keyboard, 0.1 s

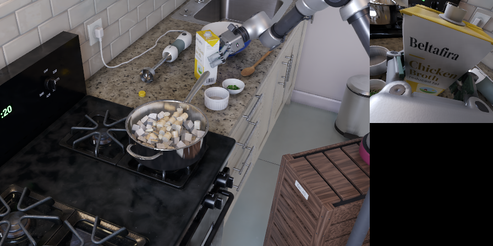R 99 783 1448, -84 37 -39, -41 1 91, 85. Camera 879, 1 61 79, 100 -2 0

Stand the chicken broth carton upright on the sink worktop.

> z27
